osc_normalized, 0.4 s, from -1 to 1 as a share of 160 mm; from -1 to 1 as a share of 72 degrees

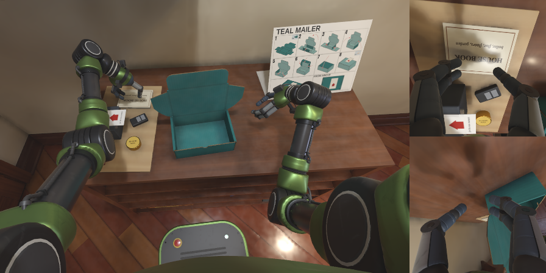R 574 -280 92, 19 60 -78, -88 45 13, 40, tips 0 -29 146, 12 28 147, -12 28 147. L 725 247 69, 9 -1 -100, -14 -99 -1, 57, tips 0 37 146, 12 -36 146, -12 -37 147. Base. Camera 100 -8 747, 49 -6 -87, -11 -99 0

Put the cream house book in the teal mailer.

[0.000, 0.000, 0.000, 0.000, 0.000, 0.000, 0.37, 0.000, 0.000, 0.000, 0.000, 0.000, 0.000, 0.000, 0.000, 0.000, 0.000, 0.000, 0.000, 0.000, 0.000, 0.000, 0.33, 0.000, -0.037, 0.000, 0.000, 0.035, 0.000, 0.000, 0.035, 0.000, 0.000, 0.000, 0.000]
